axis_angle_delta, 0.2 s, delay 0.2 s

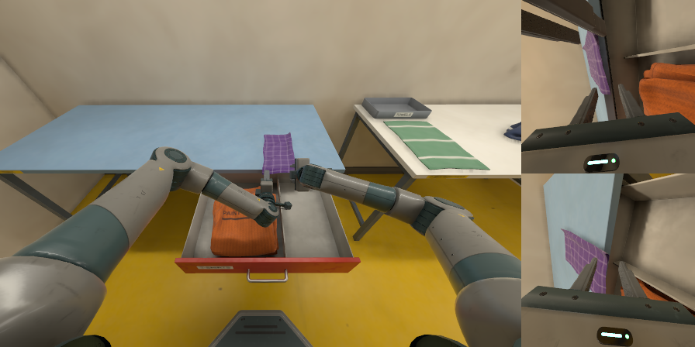R 721 -156 841, 74 6 -67, -67 -1 -74, 52. L 711 -31 819, 96 -4 -29, -29 0 -96, 50. Base. Head 0 45. Camera 137 -1 1425, 71 0 -71, 0 -100 0

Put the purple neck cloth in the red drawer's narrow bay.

right position: 2.4 0.1 -1.6; rotation: -0.73 -0.67 -0.11 0.1
left position: 1.7 -0.1 -0.4; rotation: 0.01 -1.00 0.01 5.5
base: 0.0 0.0 0.0
